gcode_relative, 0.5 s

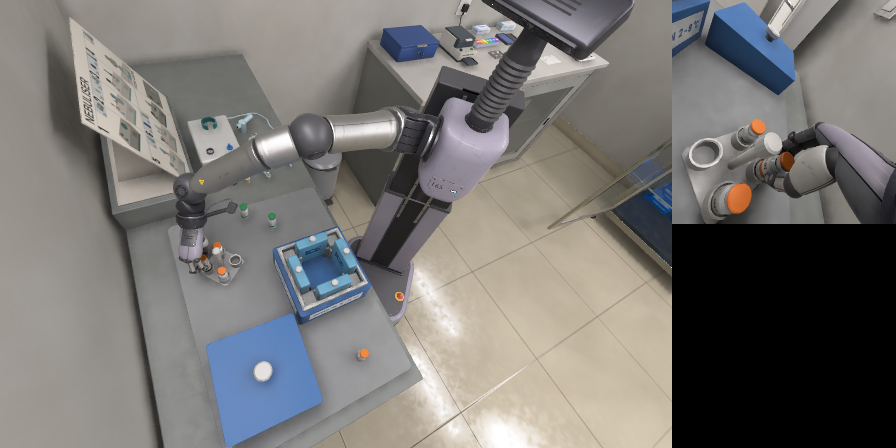R 492 -525 64, -2 4 -100, 97 24 -1, 15, tips 12 23 104, 21 50 106, 5 52 105, -8 36 47. Base. Camera 738 -199 806, -55 -5 -83, -31 94 15

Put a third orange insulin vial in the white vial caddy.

G91 G1 X0.8 Y-0.1 Z-15.9 A0.2 B-0.1 C0.0 S0.4
M100 (thumb) 0.9 0.2 0.8
